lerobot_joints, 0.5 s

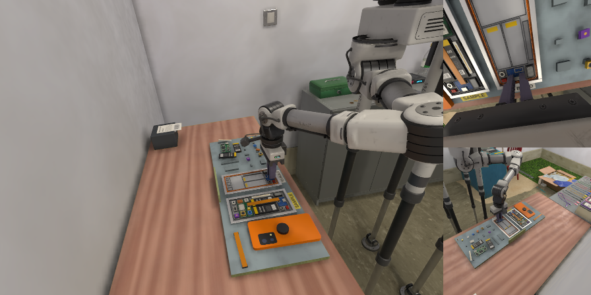R joints -75 92 102 138 98 81 -64, 556 38 33, 0 0 -100, 1 -100 0, 11. Torso joints 686. Base. Camera 750 642 544, -5 -85 -53, -99 12 -11
{"j1.pos": -74.9, "j2.pos": 91.8, "j3.pos": 102.1, "j4.pos": 138.1, "j5.pos": 98.1, "j6.pos": 80.7, "j7.pos": -64.0, "grip.pos": 10, "t1.pos": 685.5, "forward.pos": 0.0, "left.pos": 0.0, "turn_left.pos": 0.0}

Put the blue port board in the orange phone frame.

{"j1.pos": -74.9, "j2.pos": 91.8, "j3.pos": 102.1, "j4.pos": 138.1, "j5.pos": 98.1, "j6.pos": 80.7, "j7.pos": -64.0, "grip.pos": 24, "t1.pos": 685.5, "forward.pos": 0.2, "left.pos": 0.0, "turn_left.pos": 0.0}
